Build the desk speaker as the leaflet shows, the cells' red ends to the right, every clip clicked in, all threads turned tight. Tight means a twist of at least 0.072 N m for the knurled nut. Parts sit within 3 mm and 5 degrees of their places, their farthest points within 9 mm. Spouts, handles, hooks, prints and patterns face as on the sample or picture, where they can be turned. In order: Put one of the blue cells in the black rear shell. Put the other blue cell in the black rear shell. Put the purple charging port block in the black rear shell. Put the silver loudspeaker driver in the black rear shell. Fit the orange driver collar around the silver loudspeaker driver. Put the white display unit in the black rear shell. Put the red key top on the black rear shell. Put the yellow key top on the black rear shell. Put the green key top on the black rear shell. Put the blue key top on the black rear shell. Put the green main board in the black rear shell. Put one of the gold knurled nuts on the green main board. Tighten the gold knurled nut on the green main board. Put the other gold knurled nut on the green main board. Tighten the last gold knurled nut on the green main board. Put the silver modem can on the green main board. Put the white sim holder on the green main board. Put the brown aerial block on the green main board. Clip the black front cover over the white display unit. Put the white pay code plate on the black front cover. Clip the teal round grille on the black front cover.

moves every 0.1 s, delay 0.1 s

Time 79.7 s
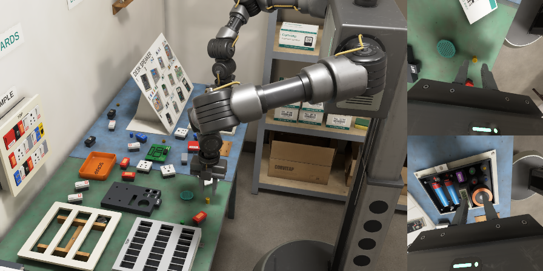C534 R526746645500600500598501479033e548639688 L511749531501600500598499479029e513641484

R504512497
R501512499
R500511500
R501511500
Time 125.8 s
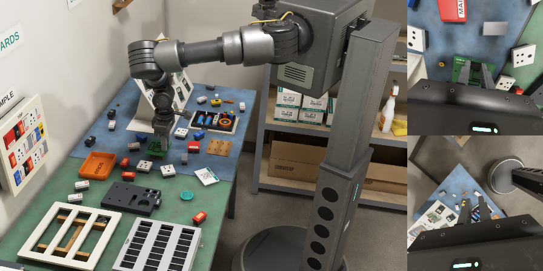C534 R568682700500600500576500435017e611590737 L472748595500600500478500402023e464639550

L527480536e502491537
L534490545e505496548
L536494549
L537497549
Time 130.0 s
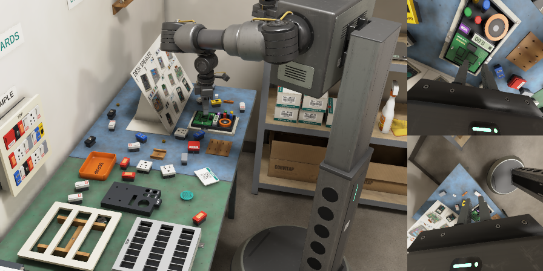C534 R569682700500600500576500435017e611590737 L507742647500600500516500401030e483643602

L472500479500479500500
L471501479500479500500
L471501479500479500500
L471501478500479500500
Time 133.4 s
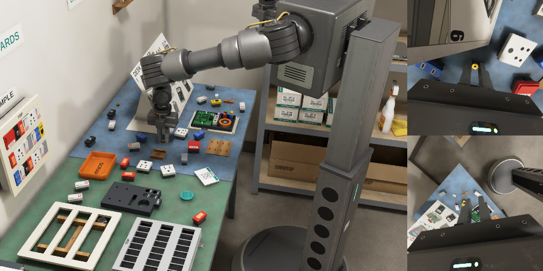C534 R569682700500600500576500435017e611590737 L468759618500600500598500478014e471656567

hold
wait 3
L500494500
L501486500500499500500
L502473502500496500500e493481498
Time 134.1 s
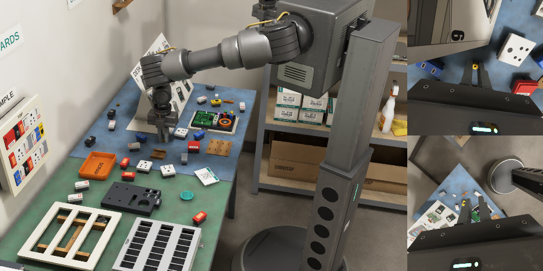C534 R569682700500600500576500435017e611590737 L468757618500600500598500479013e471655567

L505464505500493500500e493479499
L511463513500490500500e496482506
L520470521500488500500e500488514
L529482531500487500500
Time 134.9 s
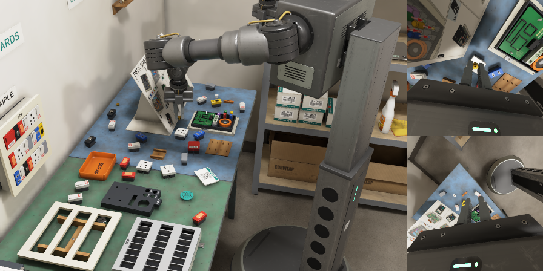C534 R568682700500600500576500435017e611590737 L484741636500600500600500508013e472648580

L540497542500486500500e524500544
L540497542501486500500e526496545
L538498541500487500500
L534503537500487500500
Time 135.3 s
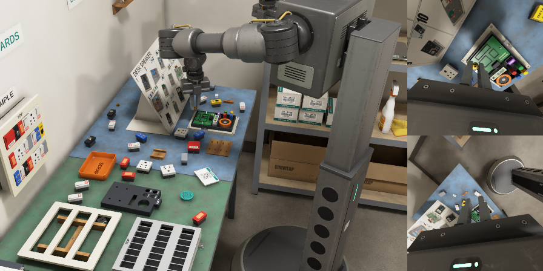C534 R569682700500600500576500435017e611590737 L499740653500600500596500527013e481646598

L529510531500487500500
L518517520501488500500
L509519511501491500500
L503516503501494500500
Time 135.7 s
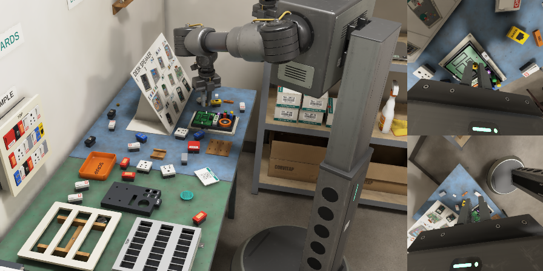C534 R569682700500600500576500435017e611589737 L509744664500600500591500542013e492650611

L501510501500497500500
hold
hold
hold
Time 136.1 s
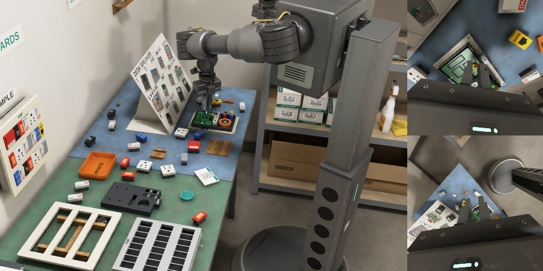C534 R568682700500600500576500435017e611589737 L510748665500600500589500546013e495653612

L500500499
hold
hold
L500505500
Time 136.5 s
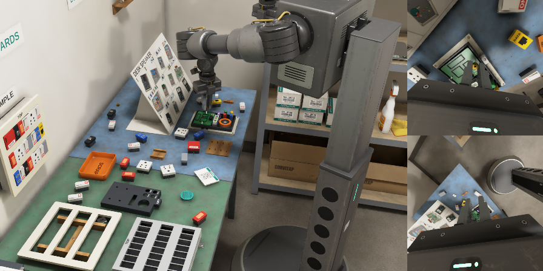C534 R569682700500600500576500435017e611590737 L510748664500600500589500546013e495653612

L500510500
L500512500
L500509500
L500506500
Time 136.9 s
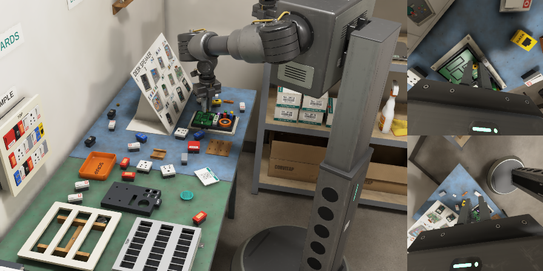C534 R569682700500600500576500435017e611590737 L510751664500600500589500546013e496655612

hold
hold
hold
hold
L500501499500523501500
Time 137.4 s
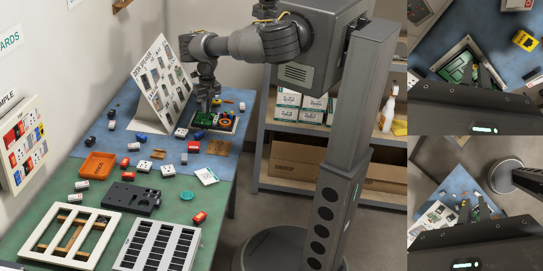C534 R569682700500600500576500435017e611590737 L510752664500600500589500546013e496656612

L500501499500546501500e499486505
L500501499500561500500
L500501500500562500500
L500501500500562500500
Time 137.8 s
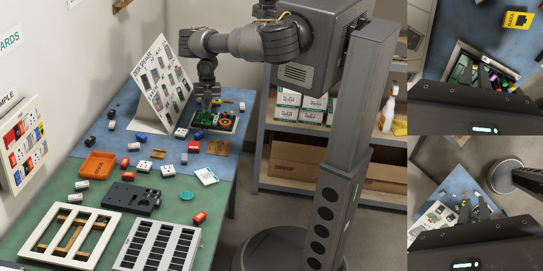C534 R569682700500600500576500435017e611590737 L510752664500600500600500498013e496652614

L500501500500561500500e504482511
L500501499500562501500
L500501499500562501500e503490507
L501501499500562501500e501498502
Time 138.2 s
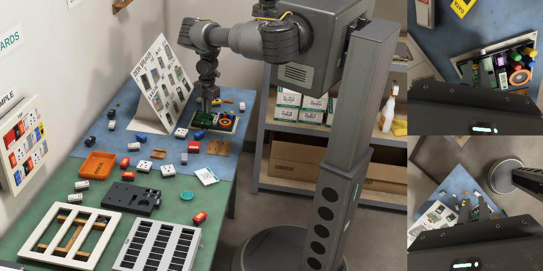C534 R569682700500600500576500435017e611590737 L510752665500600500565500424013e497645617

L501501499500562500500e500502500
L501501499500562500500e501502501
L501501499500562500500e501502501
L501501499500562500500e500502500
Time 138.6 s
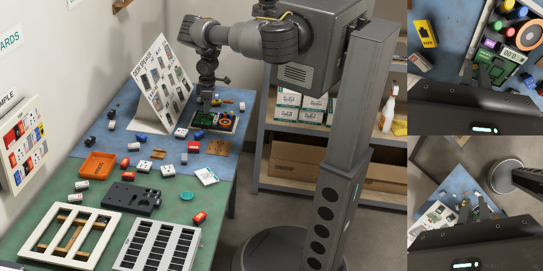C534 R568682700500600500576500435017e611590737 L510752665500600500485500401013e497644618

L501501499500562500500e500502500
L500501499500562500500e500502500
L500501499500562500500e500501499
L500501499500562500500e501501502
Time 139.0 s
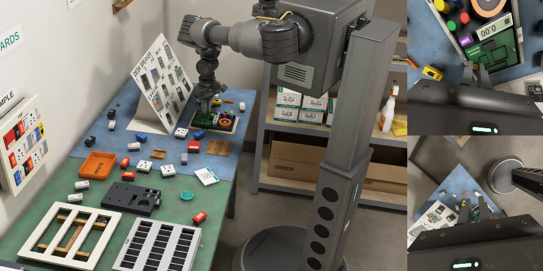C534 R569682700500600500576500435017e611589737 L510752665500600500416500446013e497644617

L500501499500562501500e500501500
L500501499500561501500e500501500
L500501499500561500500e501501501
L500501499499562500500e501501499
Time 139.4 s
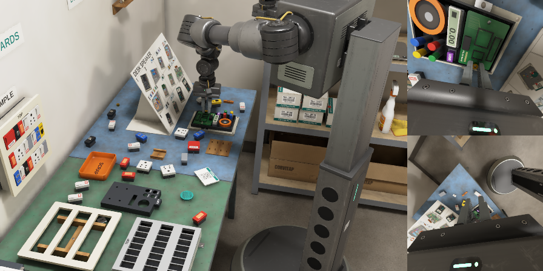C534 R569682700500600500576500435017e611590737 L510752665500600500404500526013e497644618

L500501499500562500500e500501500
L500501499500562500500e500501500
L500501499500558500500
L500501499500539500500
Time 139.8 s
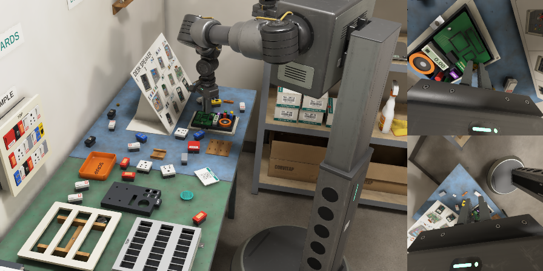C534 R569682700500600500576500435017e611590737 L510752665500600500456500590013e497644618

hold
hold
L500501499500500501500
hold
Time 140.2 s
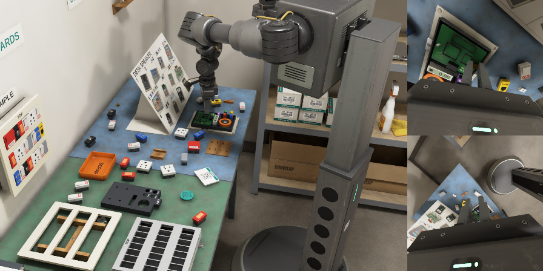C534 R569682700500600500576500435017e611590737 L510752665500600500489500599013e498642619

hold
L500501499500499500510
L500501499500499500507
hold
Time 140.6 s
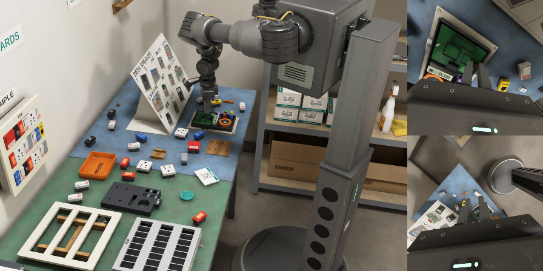C534 R569682700500600500576500435017e611590737 L510752665500600500490500599016e498642619

hold
L500499500500487500500
L500499500500466500500
L500500501500448500500
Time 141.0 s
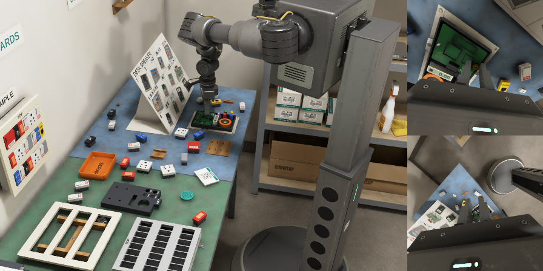C534 R569682700500600500576500435017e611589737 L510752664500600500484500599020e498643618

L500500500500441500500
L500500500500439500500
L500500499500439500500
L500500500500440500500
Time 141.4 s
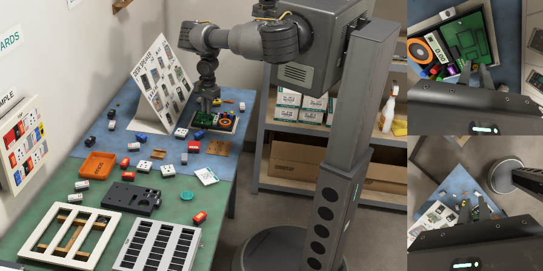C534 R569682700500600500576500435017e611589737 L510752664500600500421500561020e497649615

L500500500500440500500
L500500500500439500500
L501500500500439500500
L500500500500440500500
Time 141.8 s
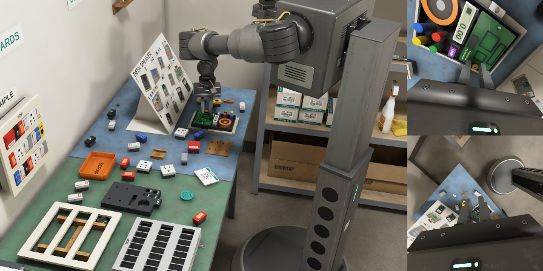C534 R569682700500600500576500435017e611590737 L510752664500600500401500483020e497655612

L500501499500440500500
L500500499500439500500e501509496
L500500500500440501500e501504498
L500500500500440501500e501501500
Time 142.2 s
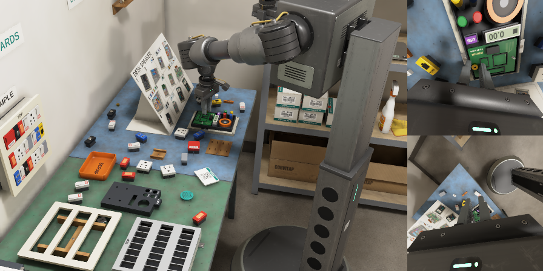C534 R569682700500600500576500435017e611590737 L510752664500600500446500416020e497661610

L500500500500440500500e500500500
L500500500500440500500e500500500
L500500500500439500500e500501500
L501500500500439500500e500500500
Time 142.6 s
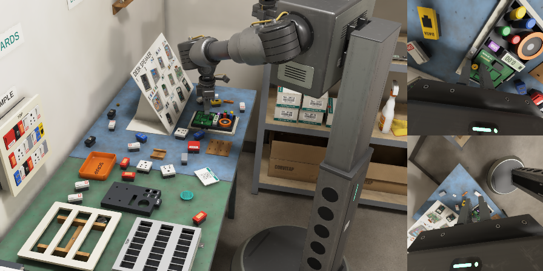C534 R569682700500600500576500435017e611590737 L510752664500600500524500403020e497661610

L501499500500439500500e501501500
L500499500500440500500e501501500
L500500500500439500500e500499500
L500500500500439500500e499497501
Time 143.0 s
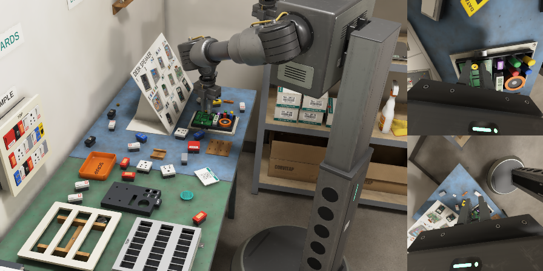C534 R569682700500600500576500435017e611589737 L510752664500600500588500452020e497661610

L500500500500439500500e500500500
L500500500500452500500
L500500499500474500500e500501499
hold
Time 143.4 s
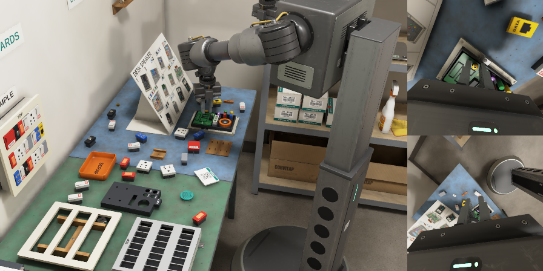C534 R569682700500600500576500435017e611590737 L510752665500600500596500528020e498662610

hold
hold
L500500500500500500480
hold
hold
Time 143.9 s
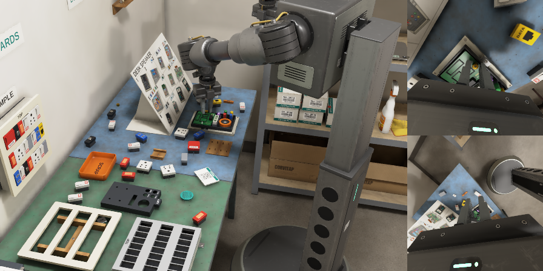C534 R569682700500600500576500435017e611590737 L510752664500600500594500535020e497661610

hold
L500500500500504500500
L500500500500523500500
L500500500500545500500
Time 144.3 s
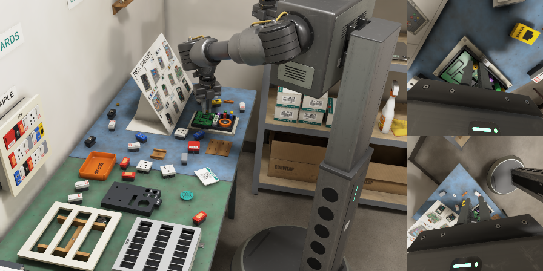C534 R569682700500600500576500435017e611590737 L510752664500600500595500531013e497661610

L500500500500557500500
L500500500500560500500
L500500500500560500500e498483507
L501500500500561500500
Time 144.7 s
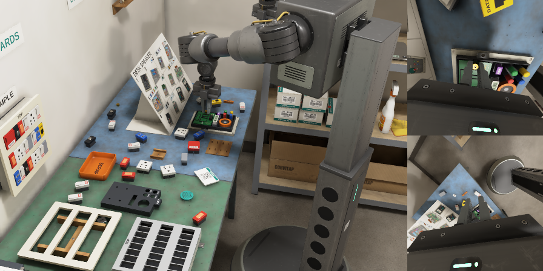C534 R569682700500600500576500435017e611590737 L510752664500600500590500457013e497657612

L501500500500560500500
L501500500500560500500
L501500500500560500500
L501500500500560500500e504482510
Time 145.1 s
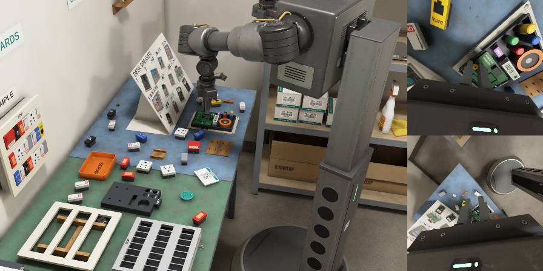C534 R568682700500600500576500435017e611590737 L509752665500600500530500404013e496651614

L501500499500561500500
L501500499500561500500e503489507
L501500499500561500500e500497501
L501500499500560500500e499502498
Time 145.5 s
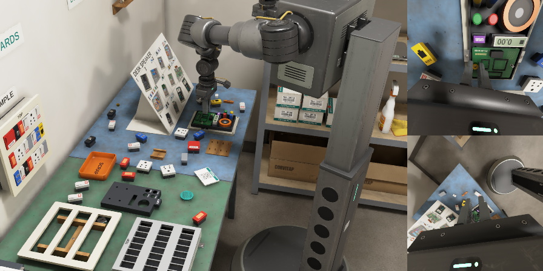C534 R569682700500600500576500435017e611590737 L510752665500600500449500414013e498644618

L501500498500560500500e499501498
R500499499 L500500498500560500500e500499501
L500500498500561500500e499500499
L500500498500561500500e500501501
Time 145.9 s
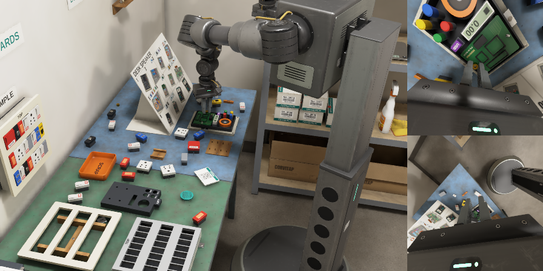C534 R569682700500600500576500435017e611589737 L510752665500600500402500478013e498644618

L500500498500560500500e500501501
L500500498500561500500e500500500
L500500498500561501500e499502499
L500500498500560501500e500501500
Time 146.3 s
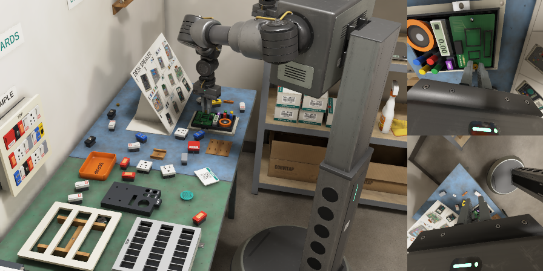C534 R568682700500600500576500435017e611589737 L510752665500600500418500557013e498644618

L500500498500560500500e500499501
L500500498500556500500
L499500498500537500500
hold
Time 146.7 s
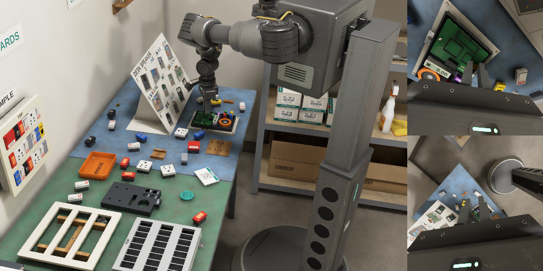C534 R568682700500600500576500435017e611590737 L510752665500600500482500598013e498643618

hold
L500500499500500501500
hold
hold
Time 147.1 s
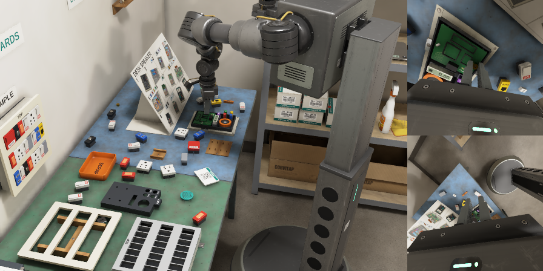C534 R568682700500600500576500435017e611589737 L510752665500600500489500599013e498642619

L500500499500499500510
L500500499500499500507
hold
hold
L499499500500487500500
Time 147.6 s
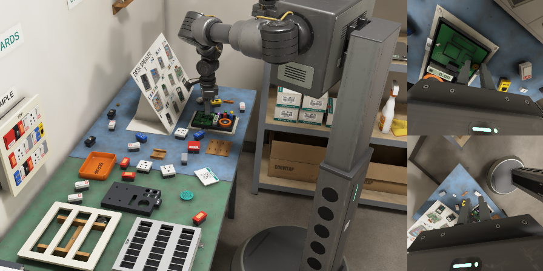C534 R568682700500600500576500435017e611589737 L510752664500600500489500599020e498642619

R501500500 L499500500500465500500
L500500500500448500500
L500500500500441500500
L500500500500440500500
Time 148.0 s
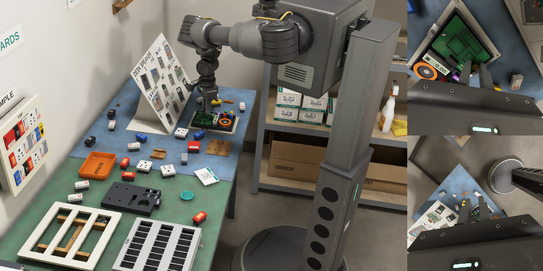C534 R569682700500600500576500435017e611590737 L510752664500600500452500588020e497645617

L500500500500440500500
L500500500500440500500
L500500500500439500500
L500500499500439500500
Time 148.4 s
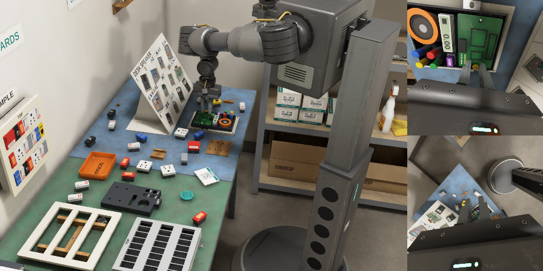C534 R569682700500600500576500435017e611590737 L510752665500600500403500525020e497652614

L500500500500439500500
L500500500500439500500
L500500500500439500500
R499500500 L500500499500439500500
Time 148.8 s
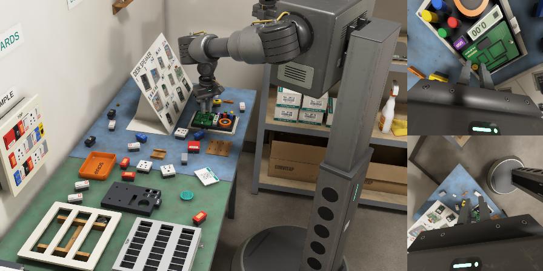C534 R569682700500600500576500435017e611590737 L510752665500600500416500445020e497658611

L500500499500440500500e501506497
L500500499500439500500e500500500
L500499501500440500500e500496503
R501500500 L501500501500439500500
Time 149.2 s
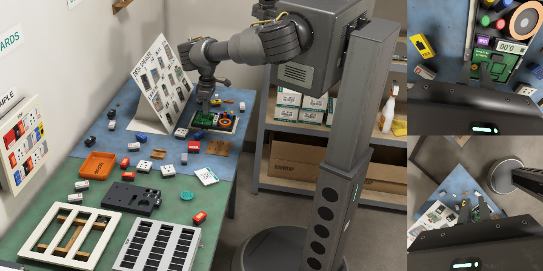C534 R568681700500600500576500435017e611589737 L510752664500600500484500401020e497661610

L501500501500439500500e501501501
L500500499500440500500e499497501
L499499500500440500500
L500500500500440500500e501501500
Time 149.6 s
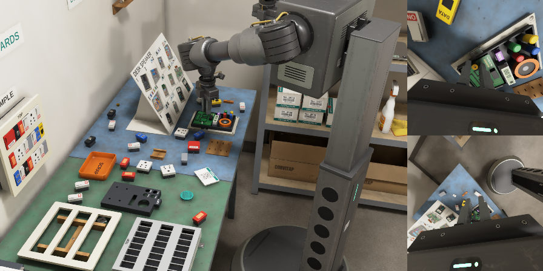C534 R569682700500600500576500435017e611590737 L510752664500600500562500421020e497661610

R500500499 L501501499500439500500e501500502
L500499500500440500500e500499501
L500499500500439500500e501502500
L500500499500452500500
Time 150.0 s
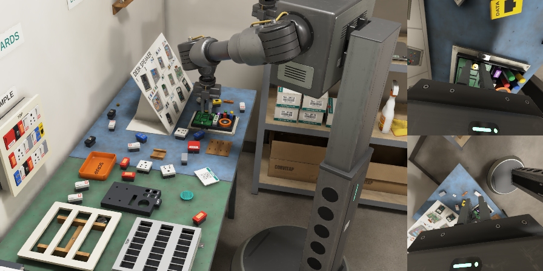C534 R569682700500600500576500435017e611590737 L510752664500600500600500492020e497661610

L500500499500474500500
hold
L500500500
L500500500500500500500
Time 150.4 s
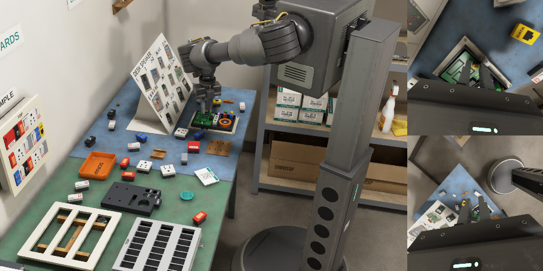C534 R569682700500600500576500435017e611589737 L510752664500600500594500535020e498663609

L501500500500500500481
hold
hold
L500500500
L500500500500504500500e499496502
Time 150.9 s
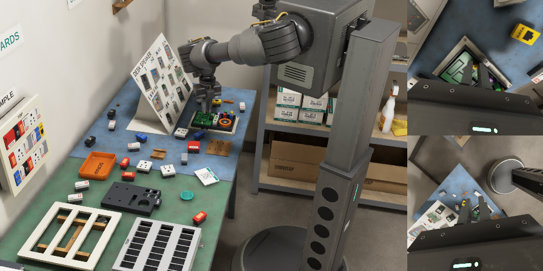C534 R569682700500600500576500435017e611589737 L510752664500600500594500535013e498663609

L500500500500523500500e498491503
L500500500500544500500
L500500500500557500500
L500500500500560500500
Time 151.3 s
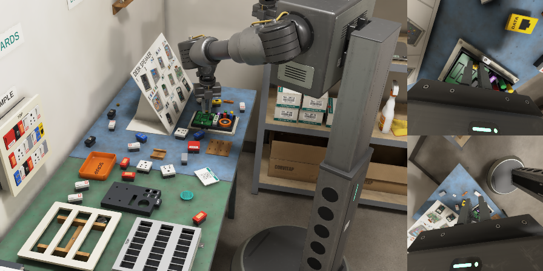C534 R569681700500600500576500435017e611589737 L510752664500600500600500507013e497660610

L500500500500560500500
L501500500500560500500e499484508
L501500500500561500500
L501500500499560500500
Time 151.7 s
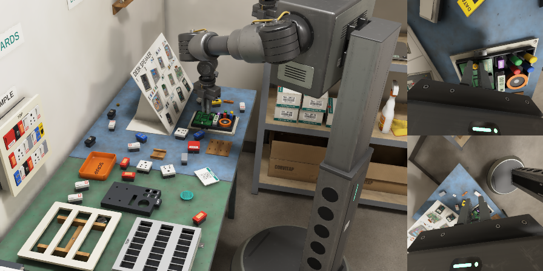C534 R569682700500600500576500435017e611589737 L510752664500600500573501431013e496654613

L501500500499560500500
L501500500500560500500
L501500499500561500500e503482510
L501500499500561500500e502487507
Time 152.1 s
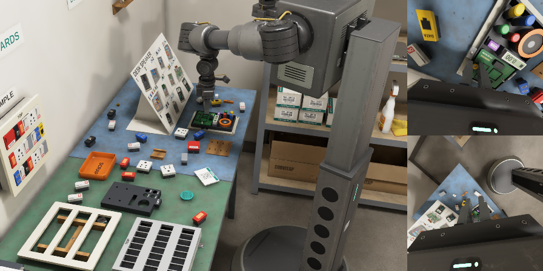C534 R569682700500600500576500435017e611589737 L509752665500600500500500400013e497648616

L501500499500560500500e501494503
L501500499500560500500e501498502
L501500498499561500500e501500500
L501500498499561500500e500501499
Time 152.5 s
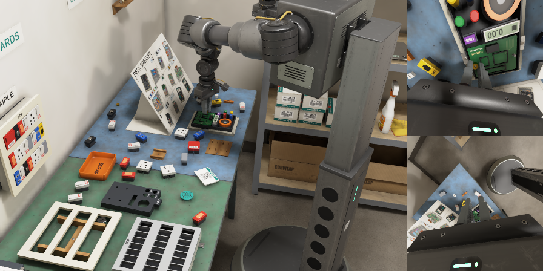C534 R569682700500600500576500435017e611589737 L510752665500600500426500433013e497644618

L500500498500560500500e499501500
L500500498500561500500e500499501
L500500498500561500500e500501500
L500500498500561501500e500501500
